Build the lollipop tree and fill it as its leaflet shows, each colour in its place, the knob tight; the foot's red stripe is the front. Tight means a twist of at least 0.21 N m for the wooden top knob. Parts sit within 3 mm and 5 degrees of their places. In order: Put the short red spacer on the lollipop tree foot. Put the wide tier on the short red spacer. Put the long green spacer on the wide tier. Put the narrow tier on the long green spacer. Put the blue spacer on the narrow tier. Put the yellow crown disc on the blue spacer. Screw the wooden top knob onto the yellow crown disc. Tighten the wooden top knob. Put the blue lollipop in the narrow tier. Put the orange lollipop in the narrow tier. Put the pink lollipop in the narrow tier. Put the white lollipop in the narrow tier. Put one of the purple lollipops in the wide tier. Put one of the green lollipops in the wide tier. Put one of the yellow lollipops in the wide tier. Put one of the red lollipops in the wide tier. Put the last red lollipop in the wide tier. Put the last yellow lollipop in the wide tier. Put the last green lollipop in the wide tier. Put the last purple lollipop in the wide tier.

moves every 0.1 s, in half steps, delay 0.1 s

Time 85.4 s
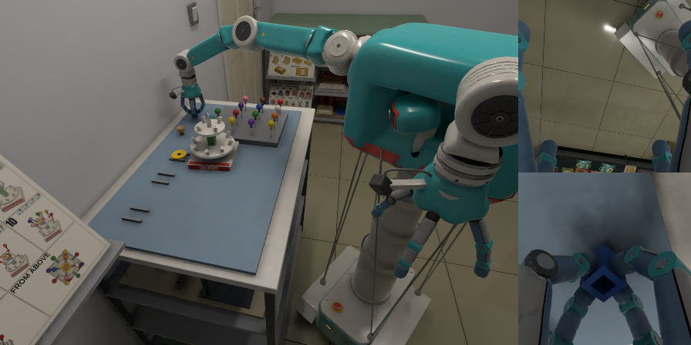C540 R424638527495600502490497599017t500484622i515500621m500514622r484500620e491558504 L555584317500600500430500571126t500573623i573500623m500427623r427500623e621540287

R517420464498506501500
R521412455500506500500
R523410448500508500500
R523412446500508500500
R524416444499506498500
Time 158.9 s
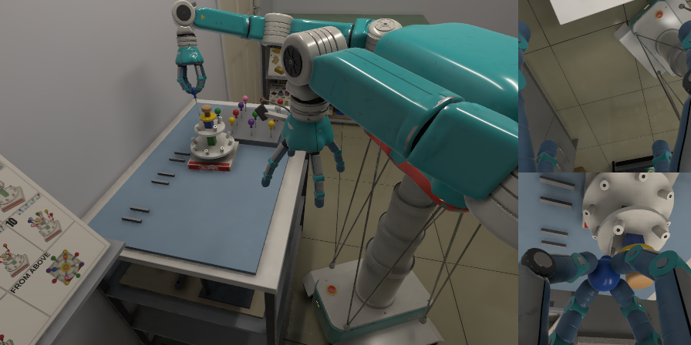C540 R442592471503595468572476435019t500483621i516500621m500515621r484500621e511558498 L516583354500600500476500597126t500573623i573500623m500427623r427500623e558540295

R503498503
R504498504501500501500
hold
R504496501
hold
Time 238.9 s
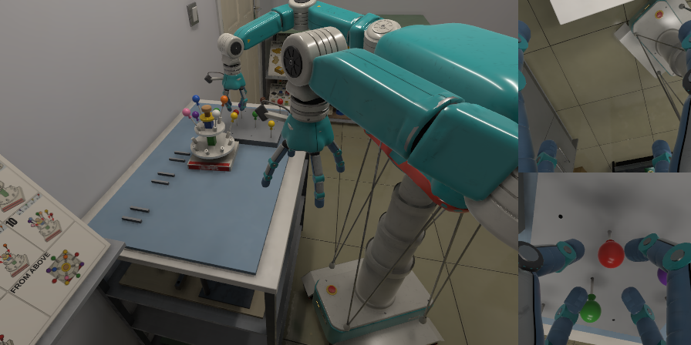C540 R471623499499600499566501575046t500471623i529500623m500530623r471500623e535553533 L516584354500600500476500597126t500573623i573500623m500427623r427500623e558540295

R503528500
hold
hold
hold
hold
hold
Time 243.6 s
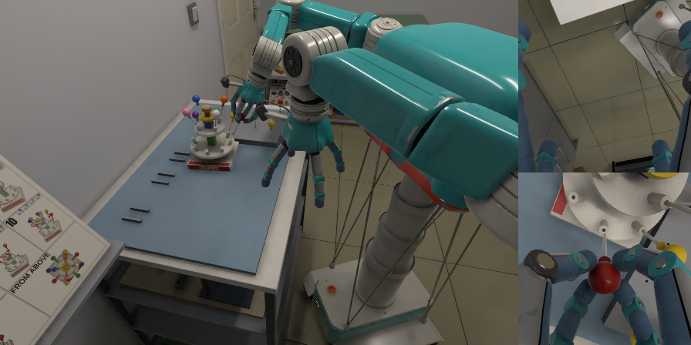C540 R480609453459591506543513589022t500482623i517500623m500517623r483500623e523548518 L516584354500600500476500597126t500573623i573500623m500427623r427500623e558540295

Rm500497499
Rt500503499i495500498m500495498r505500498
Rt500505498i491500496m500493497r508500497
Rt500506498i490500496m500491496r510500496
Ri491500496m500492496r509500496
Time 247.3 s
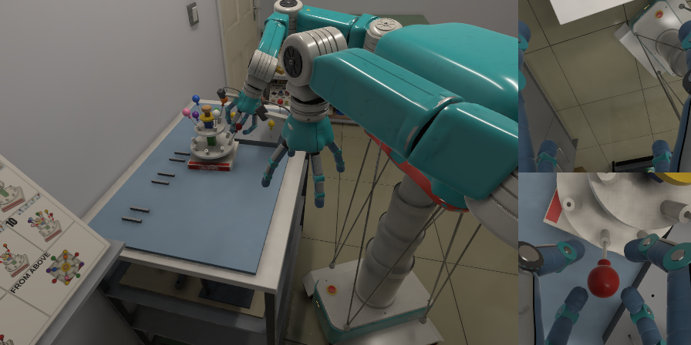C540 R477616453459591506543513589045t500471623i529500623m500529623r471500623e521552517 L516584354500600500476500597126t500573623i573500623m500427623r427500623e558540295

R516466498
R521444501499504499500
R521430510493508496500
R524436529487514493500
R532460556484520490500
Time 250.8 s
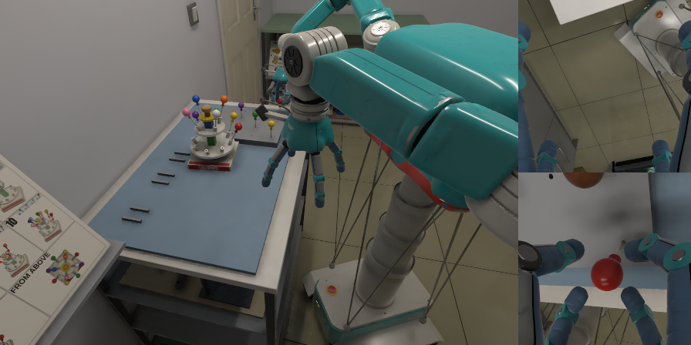C540 R515629520486595472594522527045t500470623i529500623m500529623r471500623e580536549 L516584354500600500476500597126t500573623i573500623m500427623r427500623e558540295

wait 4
R501496501t500504500i497500500m500496500r505500499
R500498503t500512500i489500500m500489500r511500499
R500496503t500507498i489500497m500489497r512500496
Rt500502500i499500500m500498500r502500500
Rt500503501i497500501m500497501r503500501
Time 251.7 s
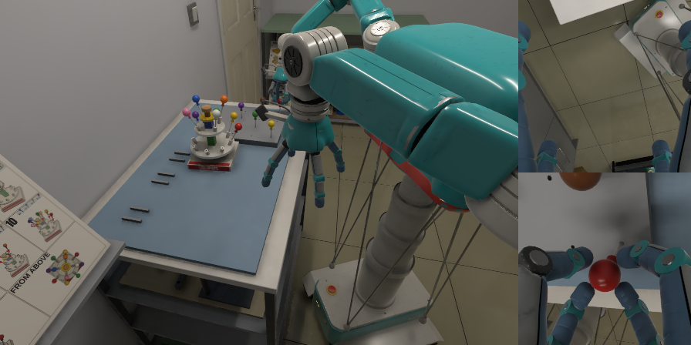C540 R515629521486595472594522527027t500479622i520500622m500520622r480500621e581536549 L516584354500600500476500597126t500573623i573500623m500427623r427500623e558540295

Rt500502501i499500502r501500502
Rt500504501i497500501r503500501
Rt500510496i486500494m500486494r514500494
Rt500520489i473500484m500472483r527500484
Rt500499500i499500500m500501500r499500500
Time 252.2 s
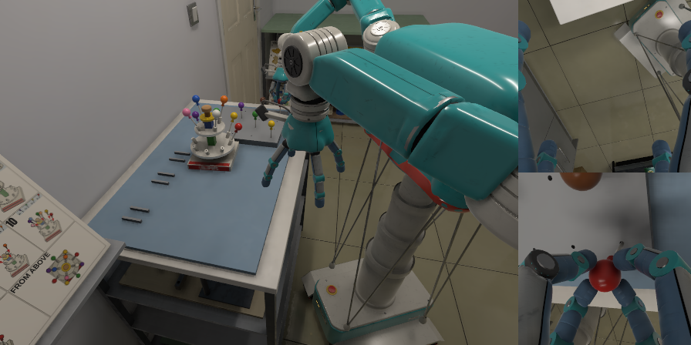C540 R515629521486595472594522527021t500483623i517500622m500517623r484500622e581536549 L516584354500600500476500597126t500573623i573500623m500427623r427500623e558540295

R501492501i501500501r498500501
R501486501
R500476500r499500501
R501468499
R500458500t500501500m500499500
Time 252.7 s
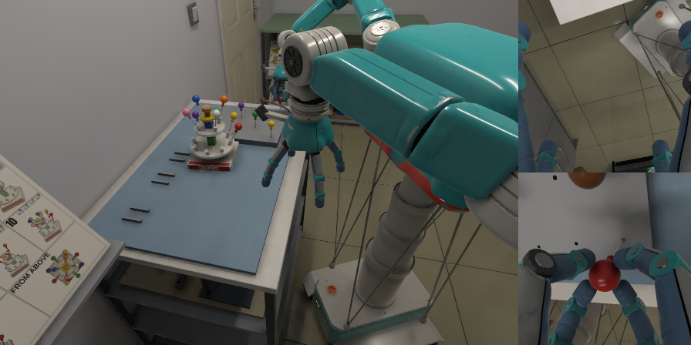C540 R515625521486595472594522527024t500481623i519500623m500519623r481500623e582535549 L516584354500600500476500597126t500573623i573500623m500427623r427500623e558540295

R501450501i499500500r501500500
R501446501
R500446500500502500500e523500500
R490450499500506497500
R477452497500510497500
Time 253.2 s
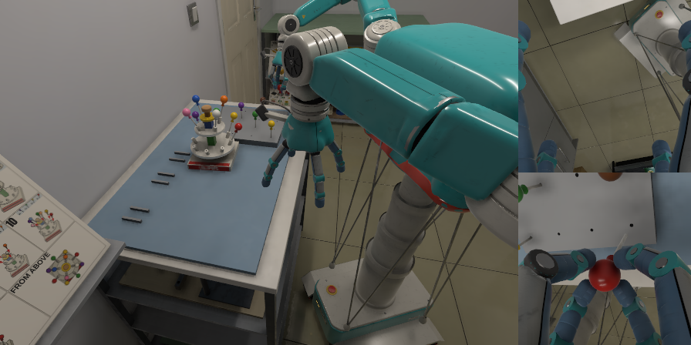C540 R514612521486595473594522526024t500482624i519500624m500519623r481500624e588534548 L516584354500600500476500597126t500573623i573500623m500427623r427500623e558540295

R466444495500516494500i499500499
R462434493500518492500t500501499m500498499
R467442493501516493500r501500499
R477460495501510496500i499500499
R490478499
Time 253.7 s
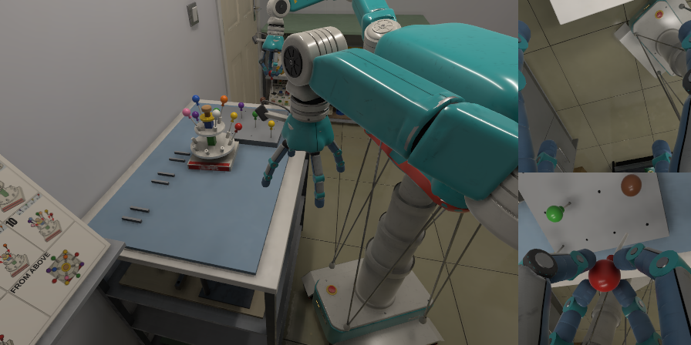C540 R506598519487596475598516513023t500482623i518500623m500518623r481500623e583534548 L516584354500600500476500597126t500573623i573500623m500427623r427500623e558540295

R499490501500502500500t500502500i498500500
hold
Rr501500500
hold
Rr502500499
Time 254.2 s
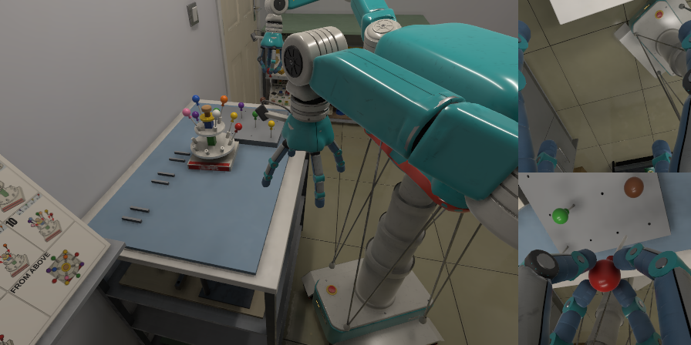C540 R505597519487596475598516512023t500482623i518500623m500518623r481500623e582534548 L516584354500600500476500597126t500573623i573500623m500427623r427500623e558540295

Rr502500499 B500500501
Ri498500499 B500500509
Rm500498500 B499500525
R500498497t500501499 B498500544
R500496497 L503496497 B497501555
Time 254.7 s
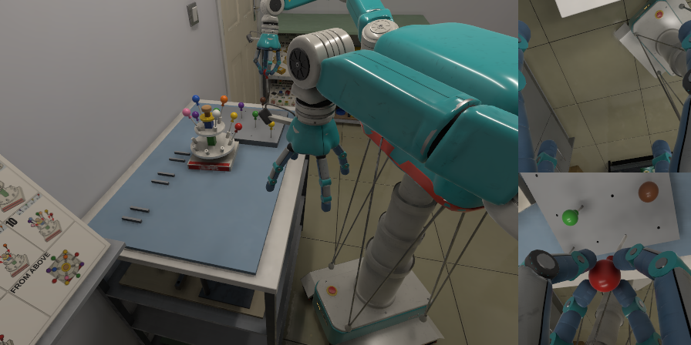C540 R500597515489596475597516516023t500482623i518500623m500518623r482500623e578534547 L519584350500600500471500596126t500573623i573500623m500427623r427500623e561540294

R497496497 B497503562
L502498499 B497504564
Rm500498499r502500500 B497506559
Rt500502499 B498508548
B499510533
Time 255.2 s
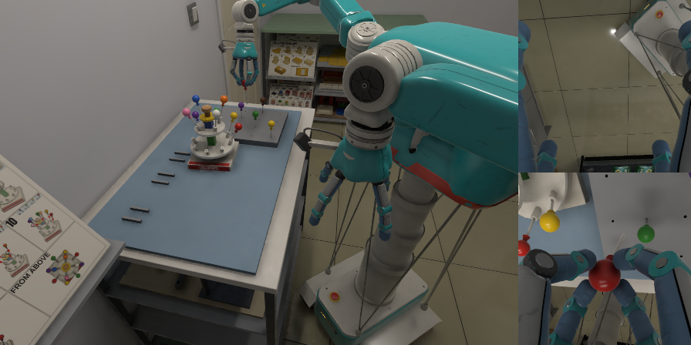C540 R481597491494596473592516536023t500482623i518500623m500518624r482500623e550534540 L535584334500600500452500588126t500573623i573500623m500427623r427500623e588540288

R501498502
R503498505 L500496504
Rm500497499
Rr502500499
hold
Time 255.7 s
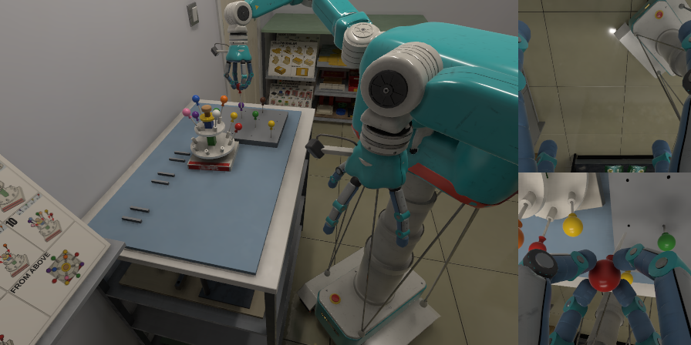C540 R478597486495596473590516540023t500482623i518500623m500518623r482500624e543534536 L537583332499600500449500586126t500573623i573500623m500427623r427500623e594540287

Rt500502500
hold
R503496501
Rm500497499r503500499
Rm500497498
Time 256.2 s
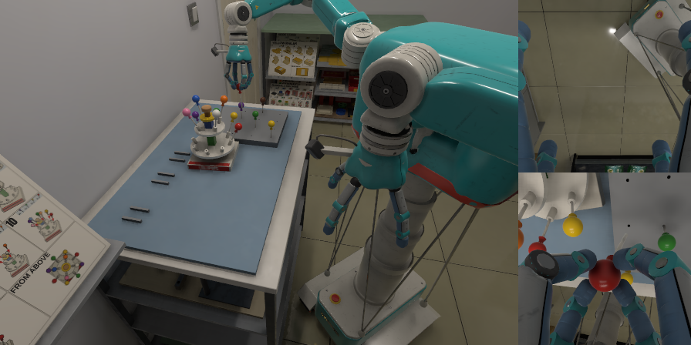C540 R478597486495596473590516540023t500482623i518500623m500518623r482500623e543534536 L537584331500600500449500586126t500573623i573500623m500427623r427500623e594540287

B500500500
hold
Ri497500499
hold
Rr502500498
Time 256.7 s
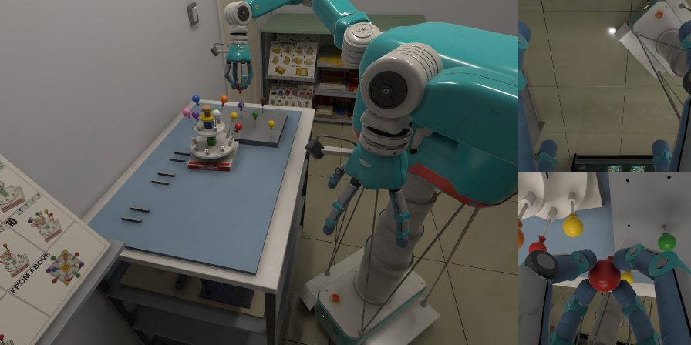C540 R478597486495596473590516540022t500482624i518500623m500518623r482500623e543534536 L537584331500600500449500586126t500573623i573500623m500427623r427500623e594540287

hold
hold
hold
Rt500502499m500498500
R496490497500502500500
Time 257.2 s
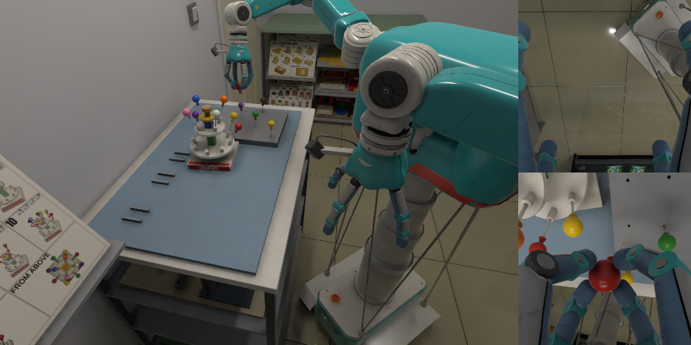C540 R478597486495596473590516540022t500482624i518500623m500518623r482500622e543534536 L537584331500600500449500586126t500573623i573500623m500427623r427500623e594540287

R486472492501508497500r503500500
R472450486503514494500t500501499
R459428479504522491500
R447418474503526489500 L500498500
R437422468503528489500
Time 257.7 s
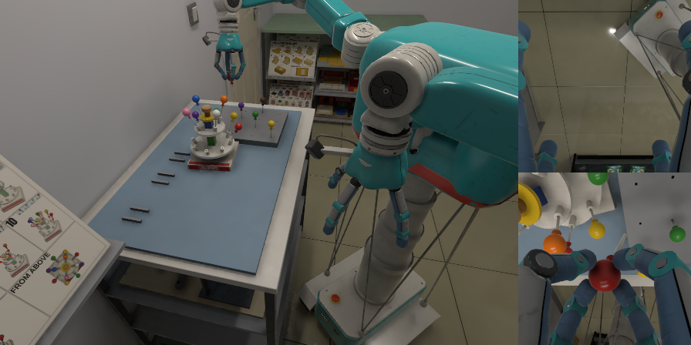C540 R470585483497597475595510528023t500482623i518500623m500518623r482500623e536535534 L537584331500600500449500586126t500573623i573500623m500427623r427500623e594540287

R427432462505530488500
R416448459507530487500
R410468456506530490500m500497499
R406490453506532490500t500502499i497500498e417508402
R409510454506532490500
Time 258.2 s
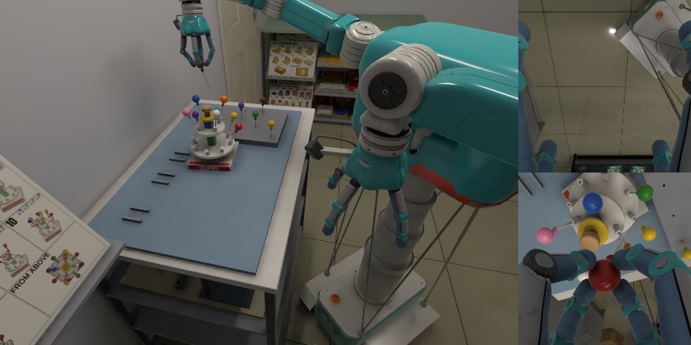C540 R445572470503598480600497497023t500482623i518500623m500518623r482500623e507540511 L537584331500600500449500586126t500573623i573500623m500427623r427500623e594540287

R419532460506532490500
R433558468507532487500
R450580479506532490500i497500499
R465594485506530490500
R477598492504528491500
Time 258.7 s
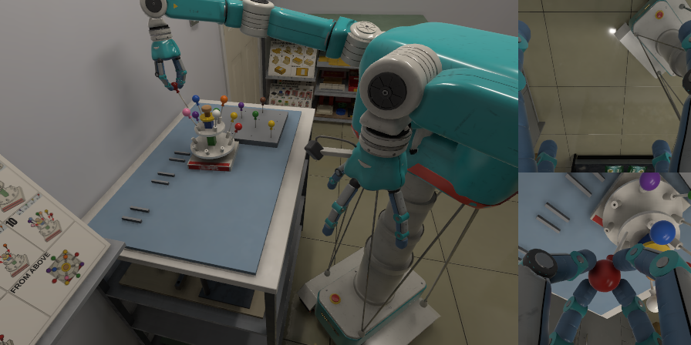C540 R429587462508598483594487470023t500482623i518500623m500518623r482500623e495546490 L537584331500600500449500586126t500573623i573500623m500427623r427500623e594540287

R485592493505524493500i497500500
R491572496504518495500t500502500
R499552498503512496500
R509538500r502500499
R511526499
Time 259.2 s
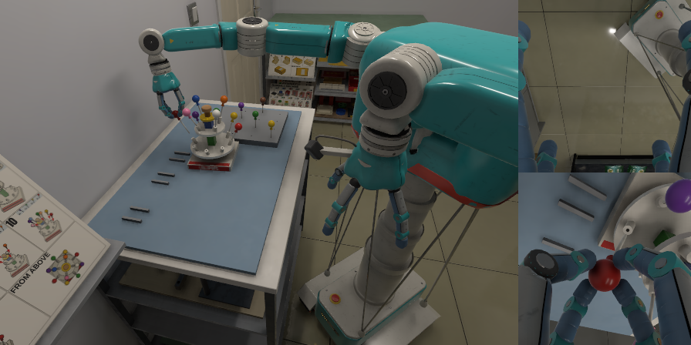C540 R427609460512598485586482453023t500482623i518500624m500518623r482500623e492558483 L537584331500600500449500586126t500573623i573500623m500427623r427500623e594540288

R507510501
hold
hold
hold
hold
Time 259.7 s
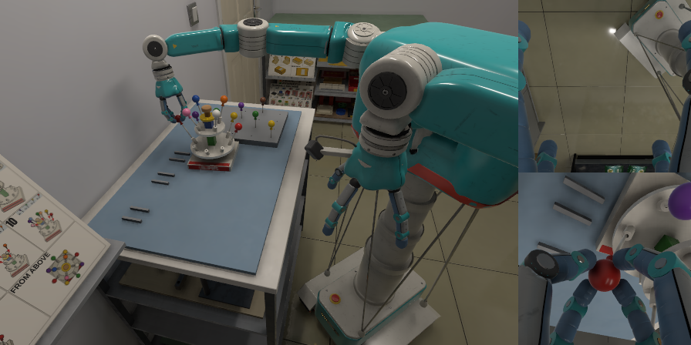C540 R428611460512598484587482453023t500482623i518500624m500518623r482500623e492558485 L537584331500600500449500586126t500573623i573500623m500427623r427500623e594540287

Rt500502499i497500499
Ri497500498m500498498
hold
hold
Rm500498499
hold
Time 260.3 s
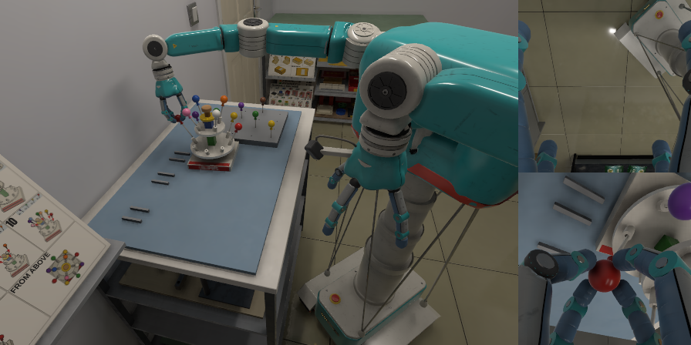C540 R428611460512598484587482453023t500482623i518500623m500518622r482500623e492558485 L537584331500600500449500586126t500573623i573500623m500427623r427500623e594540288

Rm500498500
hold
hold
Rt500502499
hold
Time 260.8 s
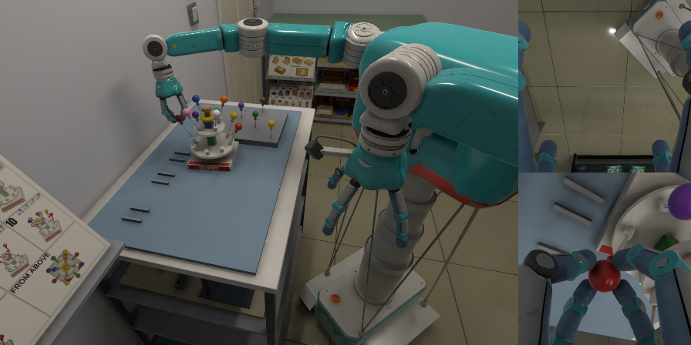C540 R428611460512598484587482453023t500482623i518500623m500518623r482500623e492558485 L537584331500600500449500586126t500573623i573500623m500427623r427500623e594540288

hold
hold
hold
R503496501497502504500
R504496503497502506500i498500500
R504498503498500505500
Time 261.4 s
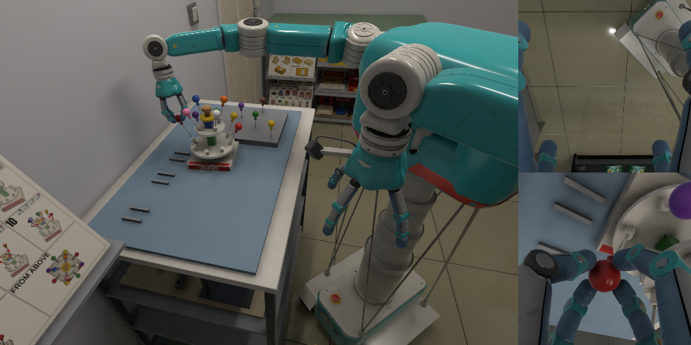C540 R428611460511598484587483453023t500482623i518500623m500518623r482500623e493558486 L537584331500600500449500586126t500573623i573500623m500427623r427500623e594540287

R504500500
R506506499i497500499
R509512500m500497500r503500499
R513520502
R513520502t500502499m500498500r502500499
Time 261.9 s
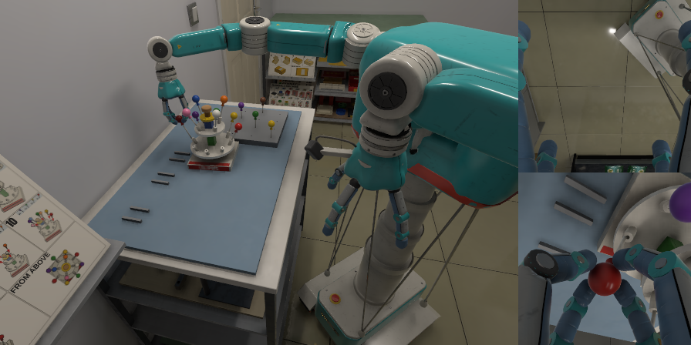C540 R429613460509598483587484453021t500483623i517500623m500517623r483500623e494559491 L537584331500600500449500586126t500573623i573500623m500427623r427500623e594540287

R509512500t500499500i501500500m500501500r499500500
Rm500502500r498500501
Rt500498501i502500501
hold
hold
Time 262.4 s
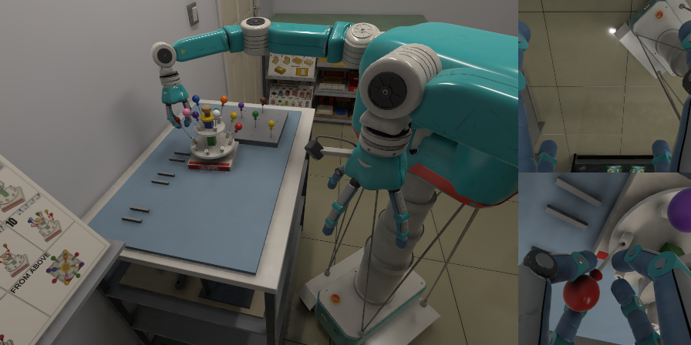C540 R430616460509598483587484453021t500483623i517500623m500517623r483500623e495560493 L537584331500600500449500586126t500573623i573500623m500427623r427500623e594540287

hold
hold
Rt500505500i494500500m500495500r505500500
hold
Rt500505500i494500500m500495500r506500500
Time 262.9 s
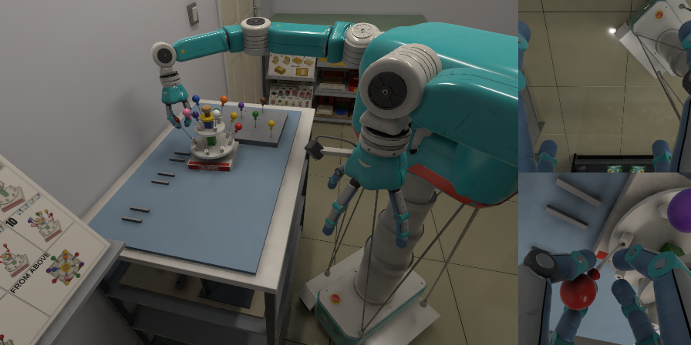C540 R430616460509598483587484453021t500483623i517500624m500517623r483500623e495560493 L537584331500600500449500586126t500573623i573500623m500427623r427500623e594540288

Rt500502499i497500498m500498499r503500498
Rt500504497i494500496m500494496r508500495
Rt500506496i491500495m500492495r511500494
Ri493500496
Rt500505498
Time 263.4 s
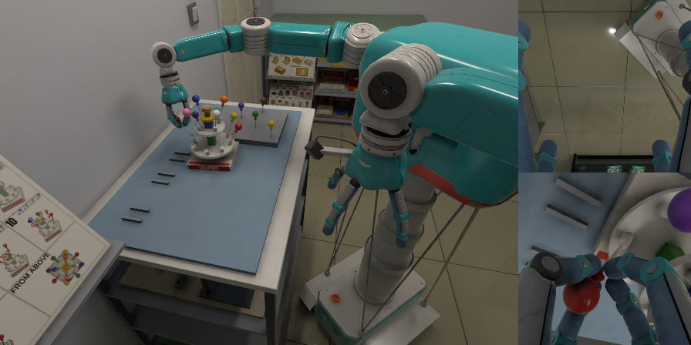C540 R430616460509598483587484453009t500487622i508500620m500509620r487500622e495560493 L537584331500600500449500586126t500573623i573500623m500427623r427500623e594540288

Rr508500496
hold
hold
hold
hold
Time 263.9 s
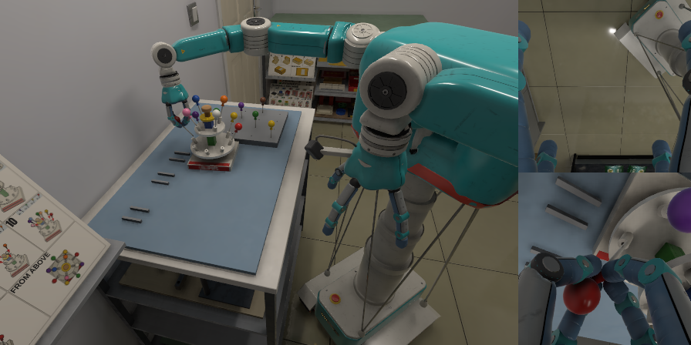C540 R430616460509598483587484453007t500487622i507500620m500508620r488500622e495560493 L537584331500600500449500586126t500573623i573500623m500427623r427500623e594540288

hold
hold
hold
hold
hold
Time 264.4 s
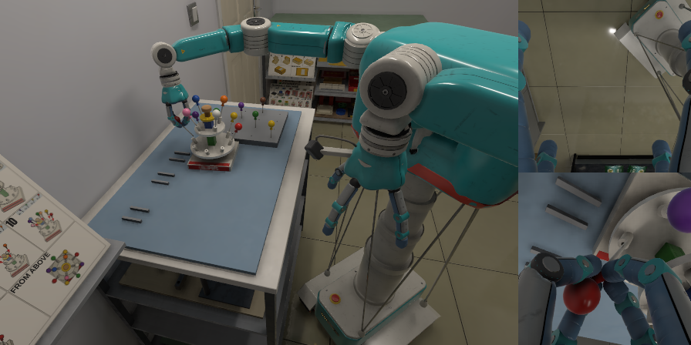C540 R430616460509598483587484453007t500487622i507500620m500508620r488500622e495560493 L537584331500600500449500586126t500573623i573500623m500427623r427500623e594540288

hold
hold
hold
hold
hold
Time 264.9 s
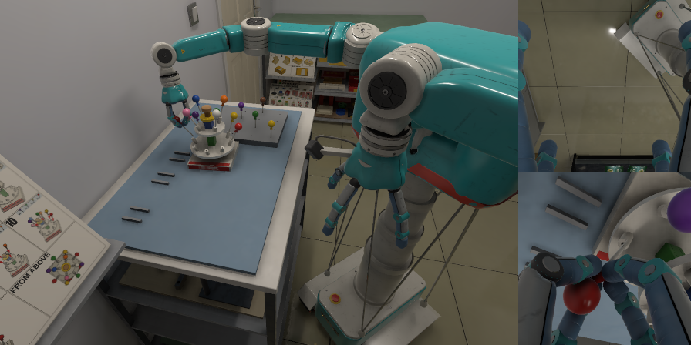C540 R430616460509598483587484453007t500487622i507500620m500508620r488500622e495560493 L537584331500600500449500586126t500573623i573500623m500427623r427500623e594540288

hold
hold
hold
hold
hold
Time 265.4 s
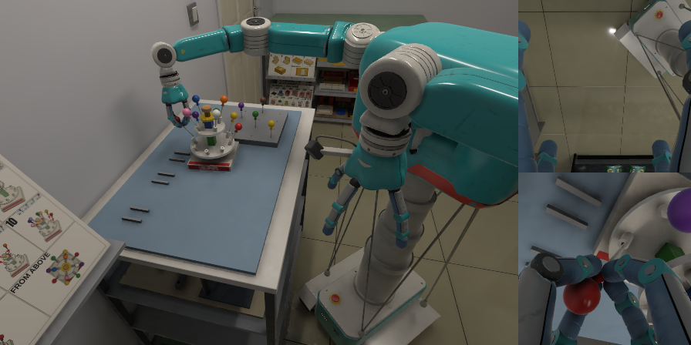C540 R430616460509598483587484453007t500487622i507500620m500508620r488500622e495560493 L537584331500600500449500586126t500573623i573500623m500427623r427500623e594540288

hold
hold
hold
hold
hold
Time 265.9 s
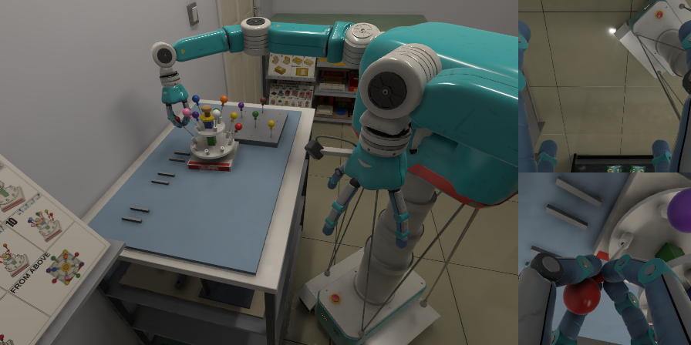C540 R430616460509598483587484453007t500487622i507500620m500508620r488500622e495560493 L537584331500600500449500586126t500573623i573500623m500427623r427500623e594540288

hold
hold
hold
Rm500497499r507499497
hold
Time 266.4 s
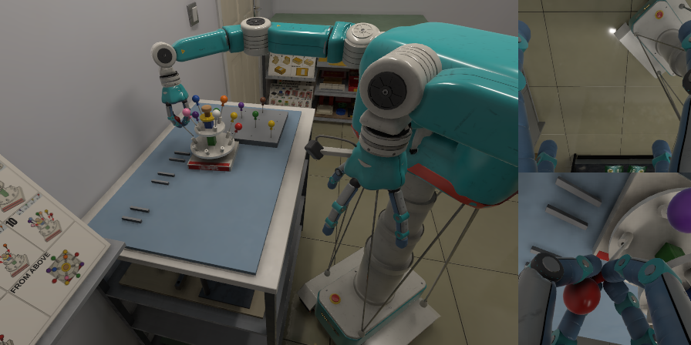C540 R430616460509598483587484453007t500487622i507500620m500508620r488500622e495560493 L537584331500600500449500586126t500573623i573500623m500427623r427500623e594540288

hold
hold
hold
hold
hold
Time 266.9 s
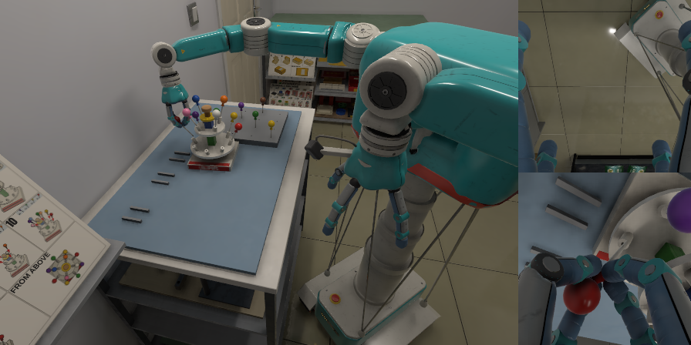C540 R430616460509598483587484453007t500488622i507500620m500508620r487500622e495560493 L537584331500600500449500586126t500573623i573500623m500427623r427500623e594540288

hold
hold
hold
hold
hold
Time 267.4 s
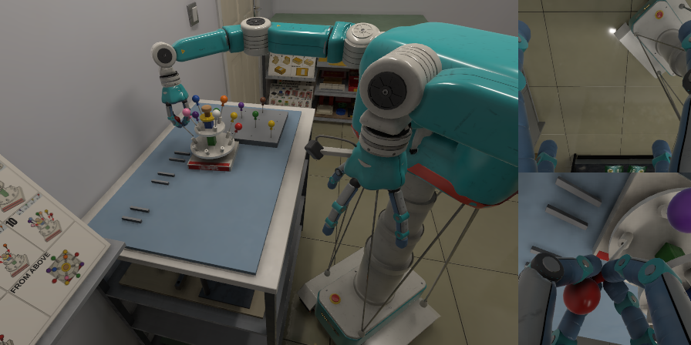C540 R430616460509598483587484453007t500488622i507500620m500508620r487500622e495560493 L537584331500600500449500586126t500573623i573500623m500427623r427500623e594540288

hold
hold
hold
hold
hold
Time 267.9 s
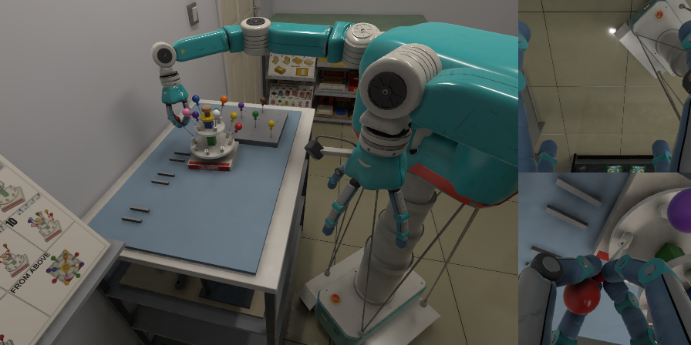C540 R430616460509598483587484453007t500488622i507500620m500508620r487500622e495560493 L537584331500600500449500586126t500573623i573500623m500427623r427500623e594540288

hold
hold
hold
hold
hold
